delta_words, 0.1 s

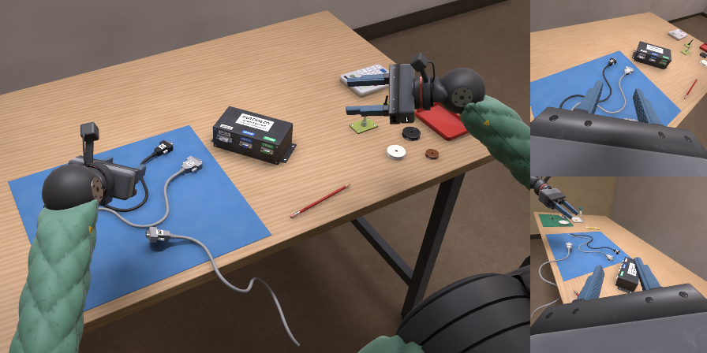R 193 706 1004, -96 21 19, 8 -43 90, 54. L -245 757 836, 16 51 85, 97 7 -23, 54. Camera 948, 2 68 73, 100 -2 0

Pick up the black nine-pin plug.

R left 32 down 1 away 8 tipaway 8 cw 1 L down 16 away 47 tipnear 3 cw 5 tipleft 1
